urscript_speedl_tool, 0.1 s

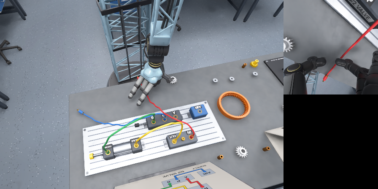R 40 735 474, -6 99 -9, -70 -10 -71, 24, tips 0 -25 158, 30 124 157, 0 23 160, -30 125 157. Base. Camera 781, -1 86 51, 100 2 0

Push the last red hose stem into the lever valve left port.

speedl(in_tool([-0.006, 0.000, 0.000, 0.00, 0.00, 0.00]), a=5)
rq_move(215)
set_thumb([0.000, 0.000, 0.000])
set_index([0.000, 0.000, 0.000])
set_middle([0.000, 0.000, 0.000])
set_ring([0.000, 0.000, 0.000])
set_base([0.000, 0.000, 0.00])
